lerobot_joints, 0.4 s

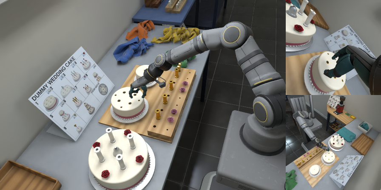R joints 51 56 44 88 18 21 -77, 600 -72 149, 14 11 -98, 84 51 18, 27, tips 13 12 105, 13 66 105, 5 37 63. Torso joints 589. Base. Camera 183 552 902, 37 -60 -71, -90 -42 -11
{"j1.pos": 51.4, "j2.pos": 56.4, "j3.pos": 43.9, "j4.pos": 87.8, "j5.pos": 17.6, "j6.pos": 21.2, "j7.pos": -77.4, "grip.pos": 33, "thumb_x.pos": 12.8, "thumb_y.pos": 12.1, "thumb_z.pos": 104.5, "index_x.pos": 12.8, "index_y.pos": 66.2, "index_z.pos": 105.3, "middle_x.pos": 4.8, "middle_y.pos": 36.6, "middle_z.pos": 62.9, "t1.pos": 589.0, "forward.pos": 0.0, "left.pos": 0.0, "turn_left.pos": 0.0}

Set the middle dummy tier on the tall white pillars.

{"j1.pos": 53.0, "j2.pos": 75.7, "j3.pos": 48.7, "j4.pos": 58.5, "j5.pos": 12.5, "j6.pos": 47.4, "j7.pos": -93.8, "grip.pos": 27, "thumb_x.pos": 12.8, "thumb_y.pos": 15.1, "thumb_z.pos": 104.5, "index_x.pos": 12.9, "index_y.pos": 63.6, "index_z.pos": 105.3, "middle_x.pos": 4.8, "middle_y.pos": 36.6, "middle_z.pos": 61.9, "t1.pos": 589.0, "forward.pos": -0.1, "left.pos": -0.1, "turn_left.pos": 0.0}
